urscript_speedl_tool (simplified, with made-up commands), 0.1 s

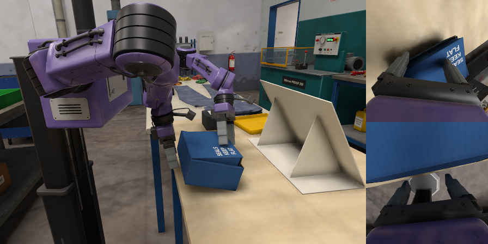R -46 346 688, 17 98 1, 9 0 -100, 88. L 137 309 719, 2 90 -44, -41 -39 -82, 88. Base. Camera 413, -1 31 95, 100 4 0

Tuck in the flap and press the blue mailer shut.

right: speedl(in_tool([0.000, 0.000, 0.000, 0.00, 0.00, 0.00]), a=5)
right: rq_move(15)
left: speedl(in_tool([-0.003, -0.021, 0.047, 0.00, 0.00, 0.00]), a=5)
left: rq_move(16)
set_base([0.000, 0.000, 0.00])
